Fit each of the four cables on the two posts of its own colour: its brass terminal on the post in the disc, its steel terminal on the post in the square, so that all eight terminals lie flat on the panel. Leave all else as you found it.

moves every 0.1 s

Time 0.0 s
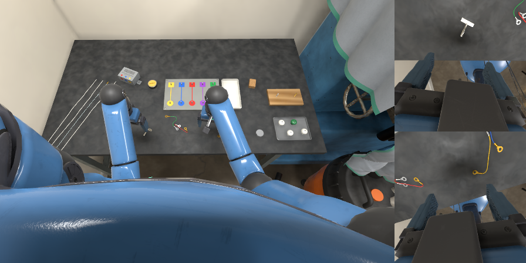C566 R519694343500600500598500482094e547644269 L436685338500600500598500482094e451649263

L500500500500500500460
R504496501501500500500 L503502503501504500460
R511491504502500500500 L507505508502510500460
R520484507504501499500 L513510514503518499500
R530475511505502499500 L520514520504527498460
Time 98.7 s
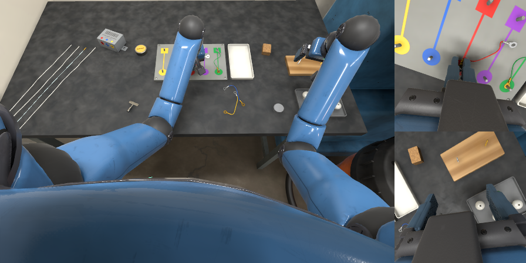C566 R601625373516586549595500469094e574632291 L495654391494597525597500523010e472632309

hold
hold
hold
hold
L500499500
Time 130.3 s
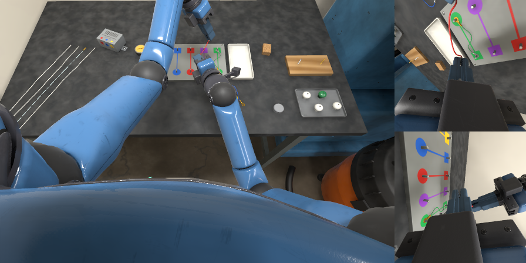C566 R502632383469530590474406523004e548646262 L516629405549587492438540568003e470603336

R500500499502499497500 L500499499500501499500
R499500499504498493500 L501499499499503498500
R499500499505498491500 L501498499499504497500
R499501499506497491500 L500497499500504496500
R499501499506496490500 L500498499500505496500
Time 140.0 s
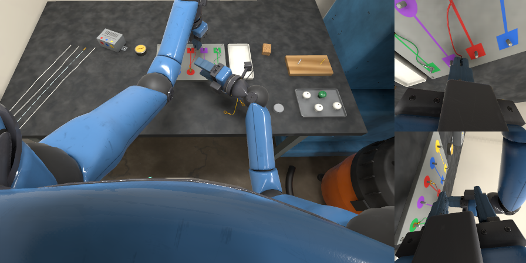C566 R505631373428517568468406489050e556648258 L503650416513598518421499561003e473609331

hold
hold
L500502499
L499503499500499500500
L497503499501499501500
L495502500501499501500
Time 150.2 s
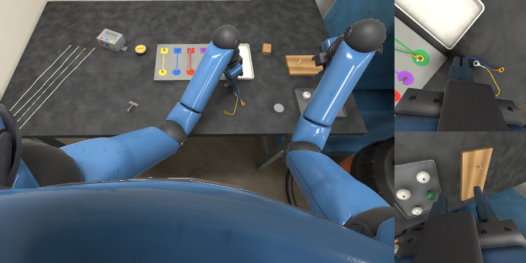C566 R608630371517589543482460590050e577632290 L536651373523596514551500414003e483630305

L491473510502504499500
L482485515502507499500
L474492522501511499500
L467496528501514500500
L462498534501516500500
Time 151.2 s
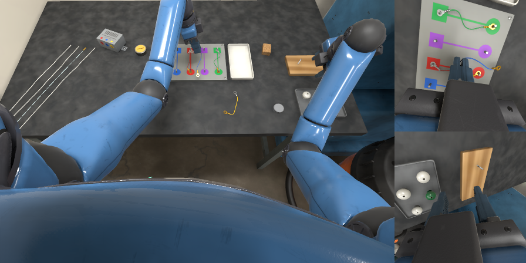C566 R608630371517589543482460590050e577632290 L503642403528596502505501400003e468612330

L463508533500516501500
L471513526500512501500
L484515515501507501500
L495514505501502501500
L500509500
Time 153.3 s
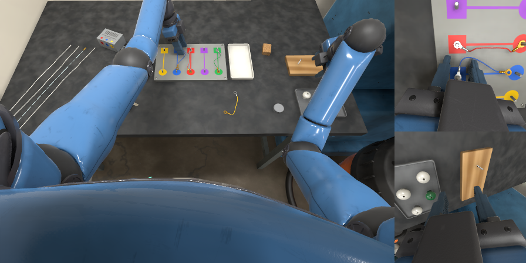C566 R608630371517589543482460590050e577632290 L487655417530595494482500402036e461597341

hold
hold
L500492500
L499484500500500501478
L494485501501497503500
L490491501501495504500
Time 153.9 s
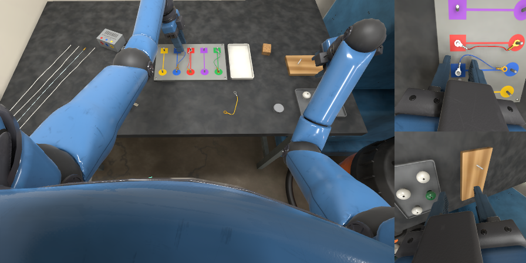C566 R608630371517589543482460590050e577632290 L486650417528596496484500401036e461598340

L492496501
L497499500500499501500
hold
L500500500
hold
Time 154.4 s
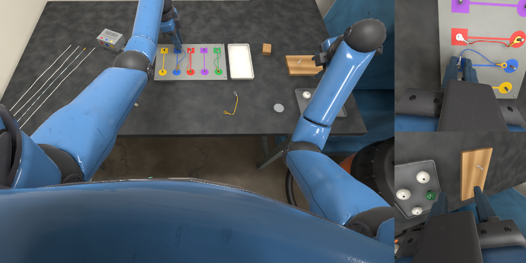C566 R608630371517589543482460590050e577632290 L484650417526597497487500401014e460599340

hold
L500504500500500500495
L501508500
L501509500
L500508500
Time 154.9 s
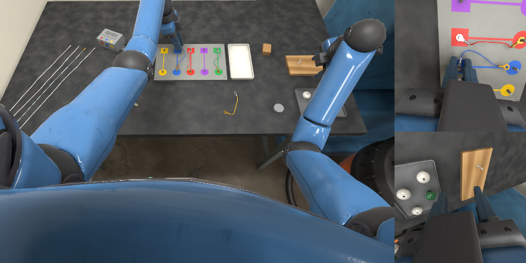C566 R608630371517589543482460590050e577632290 L484652417526597497487500401014e460598340

L500507500
L499508500
L500506500
L500502500
hold
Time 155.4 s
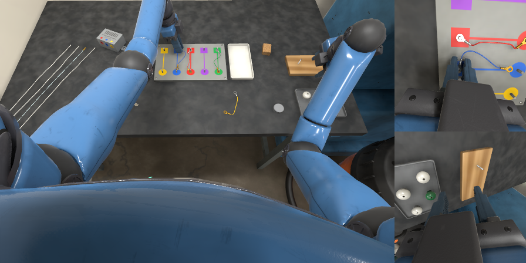C566 R608631371517589543482460590050e577632290 L484655417526597496487500401012e460599340

L500499500500500500500
hold
hold
L500499500500500500524
hold
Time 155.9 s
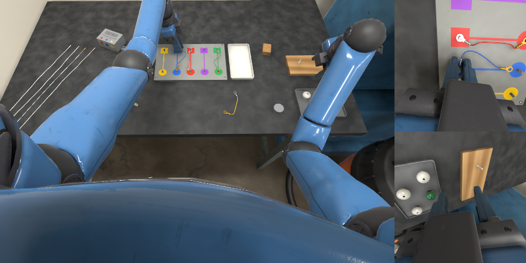C566 R608630371517589543482460590050e577632290 L484655417526597496487500401012e460598340

hold
hold
hold
hold
hold
hold
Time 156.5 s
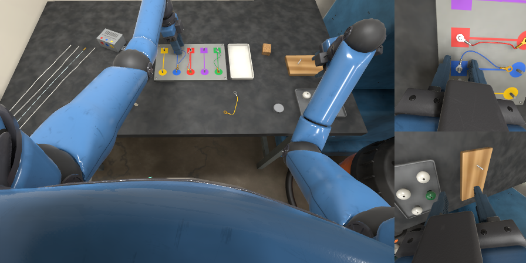C566 R608630371517589543482460590050e577632290 L484655417526597496487500401036e460598340

R500497500 L500497499
R500490500e500491500 L500490499e500491500
R500483500e500482499 L500483500e500480501
R500479500e500479499 L500479500e500477501
R499481499e500481499 L499481499e500480500
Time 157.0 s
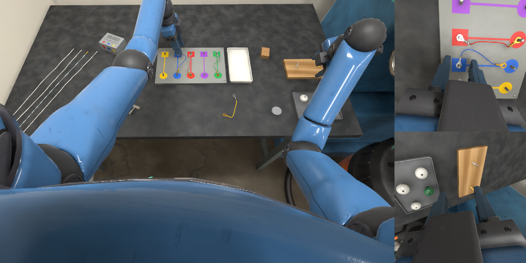C566 R608630371517589543482460590050e577631290 L484655417526597496487500401036e460598340

R500486499e500486499 L500486500e500486500
R500495500
L500499500
hold
hold
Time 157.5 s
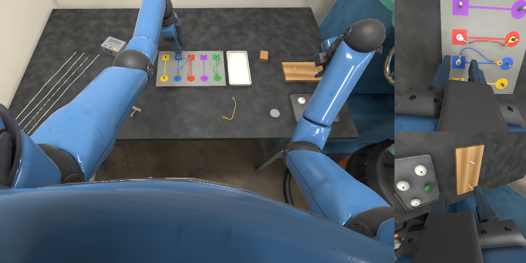C566 R608631371517589543482460590050e577632290 L484655417526597496487500401036e460598340

hold
L500500497500494500486
L500501494500486500500
L500502490500477500500
L499502487500469500500
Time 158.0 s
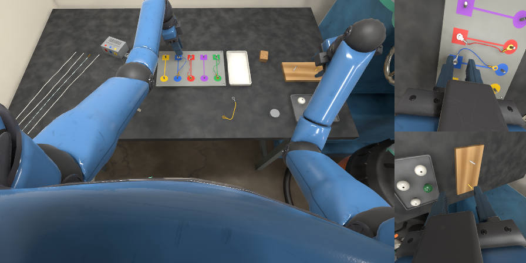C566 R608631371517589543482460590050e577632290 L484655415526597502508500400022e460607335

L499502485500465500500
L499502484500463500500
L498503484500463500500
L498503485499463499500
L498502485499463499500
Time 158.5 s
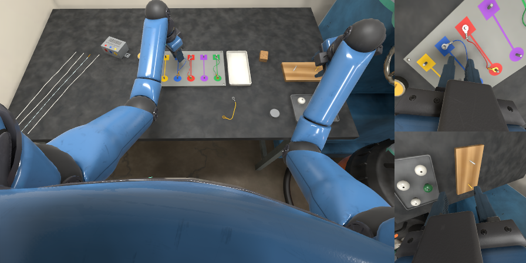C566 R608630371517589543482460590050e577632290 L483656408520596517565500424022e461625321

L498502484500464500500
L498502484500465501500
L498502486500468500500
L498502490500477500500
L499501493499485500500
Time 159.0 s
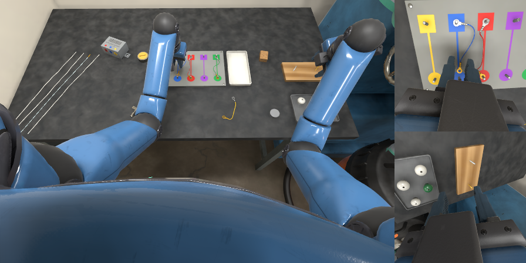C566 R608630371517589543482460590050e577632290 L482658399505596526598500482022e463632311

hold
L499500499500498500500
hold
hold
L502505500500501500492
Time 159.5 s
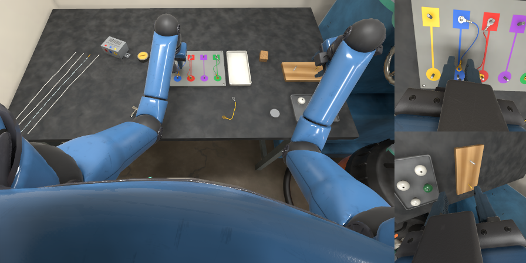C566 R608630371517589543482460590050e577632290 L481658398503596526599500489022e463632311

L503511500
L502514500
L501513500
L500510500
L500506500500499500500
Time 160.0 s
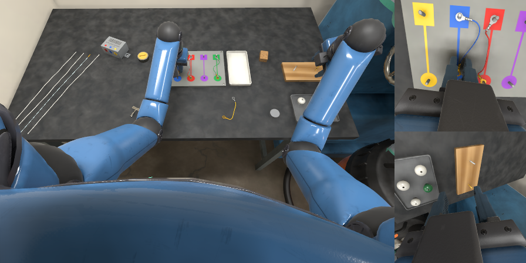C566 R608630371517589543482460590050e577632290 L482664398503596526599500488014e463633309

L500503499
L500501499
hold
L500500500500500500486
hold
hold
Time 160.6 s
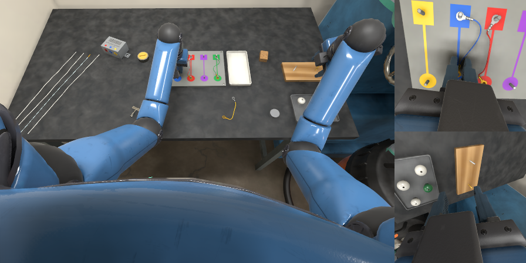C566 R608630371517589543482460590050e577632290 L482665398503597526599500489006e463633309

hold
hold
hold
L505499495
L510497491500501500500
L510497491502506499500
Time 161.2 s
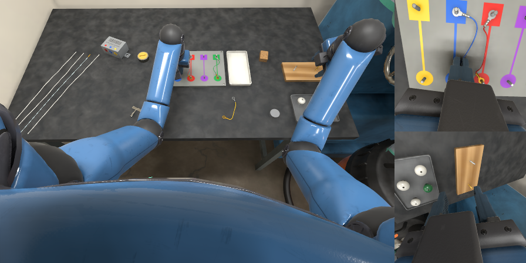C566 R608630371517589543482460590050e577632290 L485665396503597526599500488003e464634307

L507497494504510498500
L502493498503509498500
L496488501500506499500
L492490500495503502500
L491495499492501504500
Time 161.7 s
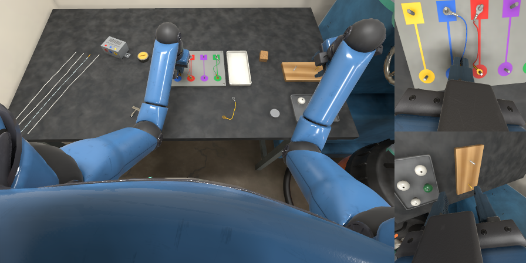C566 R608630371517589543482460590050e577632290 L485661395508596527597499476003e463634308

L494498499494500502500
hold
hold
hold
L499501498497500501500
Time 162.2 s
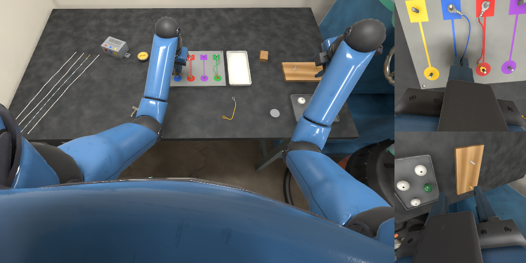C566 R608630371517589543482460590050e577632290 L483661395506598521597500475003e463633310

L499503496494500502500
L500504497
L500505499
L500507500503500500500
L500507499506500499500
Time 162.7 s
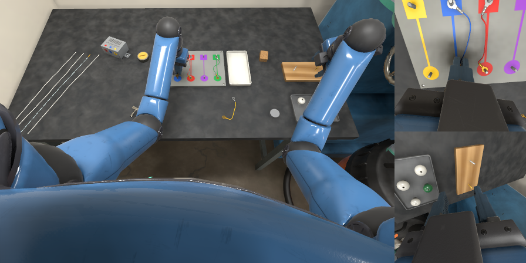C566 R608630371517589543482460590050e577632290 L483663394504598517597500475003e464632311

L500508499510500497500
L500505500511500497533
L500502500507500498500
L500500499
hold
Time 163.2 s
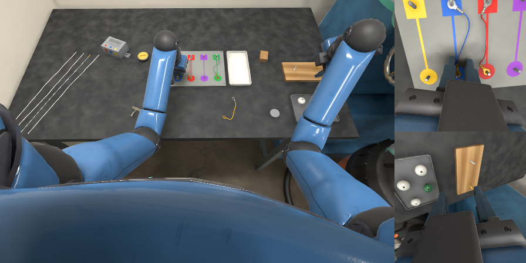C566 R608630371517589543482460590050e577632290 L483665394508595530597500476028e462637303

hold
hold
hold
hold
R500497500 L500498501
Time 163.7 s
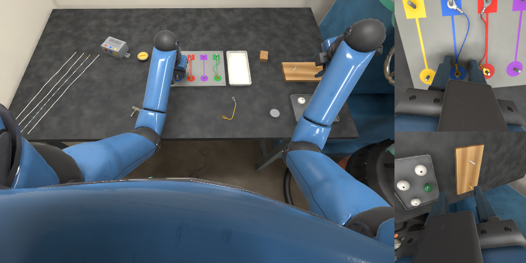C566 R608630371517589543482460590050e577632290 L483665393507595530597500476036e462637303

R500492500e500492500 L500493501e500493499
R500487500e500486499 L499487500e500487498
R500487499e500487499 L499487499e500487498
R500493499e500493499 L500493499e500493499
hold
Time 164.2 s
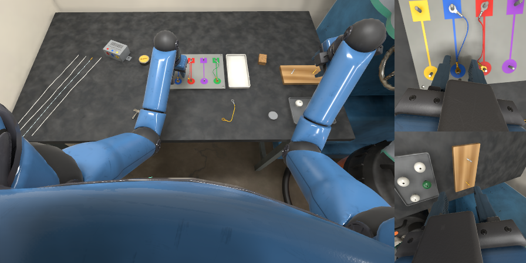C566 R609630371517589543482460590050e577632290 L483665394508595530597500476036e462637303

hold
L504494498500504500497
L509487495500511500500
L519485490500522500500
L529487485500532501488
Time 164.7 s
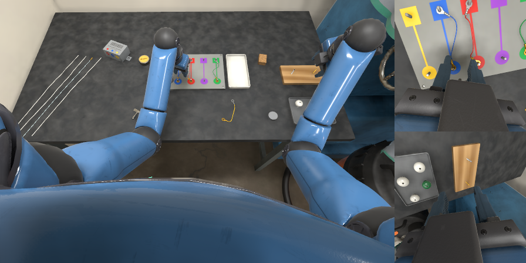C566 R609630371517589543482460590050e577632290 L487661391513595528591500458033e462637303

L533491482499537501500
L533495482499539501500
L533497482500540501500
L532498481501539501500
L532499480501539501500
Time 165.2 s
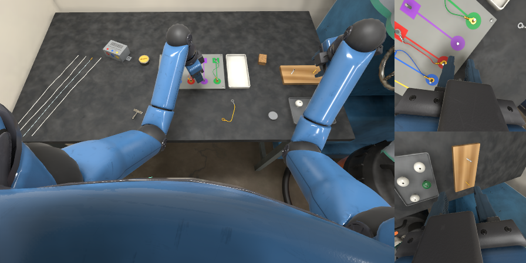C566 R608630371517589543482460590050e577632290 L504658382525596515545502411023e467636304

L532499481502540501500
L531500482503539501500
L531501481504539502500
L531501482506539501500
L531502483506539501500
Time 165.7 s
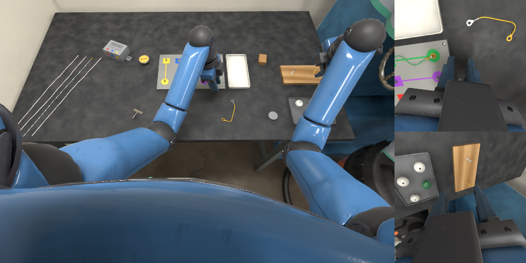C566 R608630371517589543482460590050e577632290 L523659371527596499463509408023e475633305

L530505482505539502500
L529507482504539503500
L528510483502538505500
L525512484499534506500
L518511487496526506500
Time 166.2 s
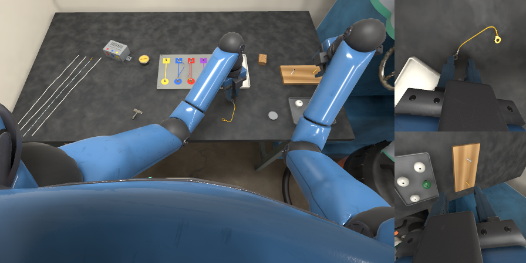C566 R608630371517589543482460590050e577632290 L538663362516598488413509451023e486628306

L511508491495517506500
L505504495497508504500
hold
hold
hold
